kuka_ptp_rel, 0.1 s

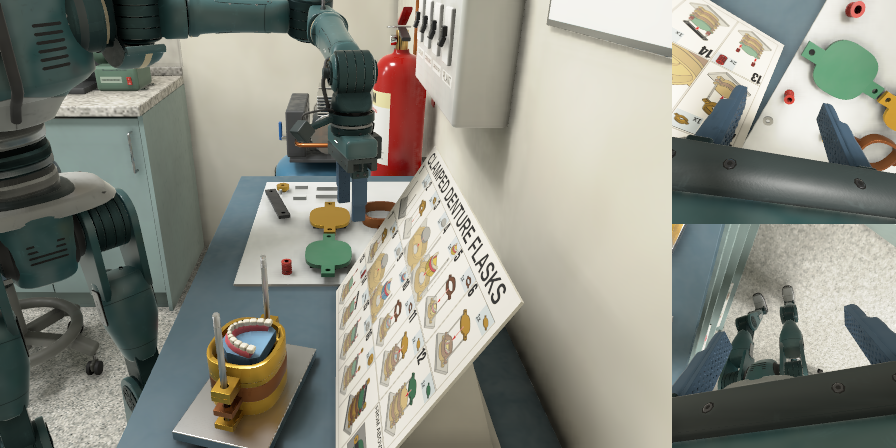R joints 119 47 -94 114 -65 98 -112, 378 -176 1225, 0 0 -100, 0 -100 0, 110. L joints 87 69 -98 99 -93 79 -85, 446 382 1002, 1 -1 -100, -91 41 -1, 69. Torso joints 502. Base. Camera 1038 -150 1347, -69 58 -43, 65 76 0

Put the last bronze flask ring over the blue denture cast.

L: PTP_REL {A1 -0.63, A2 3.36, A3 0.12, A4 0.37, A5 0.02, A6 -0.46, A7 3.21}
